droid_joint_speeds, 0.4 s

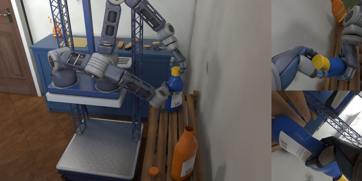R joints -51 75 43 67 42 63 157, 194 516 134, -58 77 -26, -80 -60 0, 56, tips 12 6 105, 18 74 105, 4 76 105, -10 76 102. L joints 89 5 -17 130 59 37 -99, 192 522 256, 1 0 -100, -61 -80 0, 45, tips 11 -6 104, 18 -64 106, 3 -63 105, -10 -57 102. Torso joints 486. Camera 1254 464 768, -84 -13 -52, -16 99 0

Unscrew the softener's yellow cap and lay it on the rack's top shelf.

[0.00, 0.00, 0.00, 0.00, 0.00, 0.00, 0.00, 0.49, 0.000, 0.000, 0.000, 0.000, 0.000, 0.000, 0.000, 0.000, 0.000, 0.000, 0.000, 0.000, 0.01, -0.01, 0.00, 0.02, 0.04, -0.02, -0.03, 0.23, 0.002, 0.006, 0.000, 0.000, -0.025, 0.000, 0.002, -0.028, 0.000, 0.000, -0.039, 0.000, 0.000]
